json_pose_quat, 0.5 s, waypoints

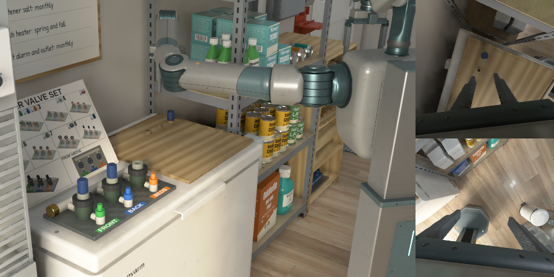R 504 -140 1162, 0 0 -100, 0 -100 0, 128. L 627 579 1014, -1 0 -100, -29 -96 0, 48. Base. Camera -1382 915 1691, 89 -22 -40, -23 -97 4
{"right": {"position": [0.504, -0.140, 1.162], "rotation": [0.001, 1.000, 0.000, -0.001], "gripper": 0.128}, "left": {"position": [0.627, 0.579, 1.014], "rotation": [0.002, 0.989, -0.147, -0.002], "gripper": 0.048}, "base": [0.000, 0.000, 0.000]}

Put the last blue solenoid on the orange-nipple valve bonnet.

{"right": {"rotation": [0.000, 1.000, 0.000, -0.001]}, "left": {"position": [0.676, 0.556, 0.950], "rotation": [-0.002, 0.998, -0.069, 0.002]}}
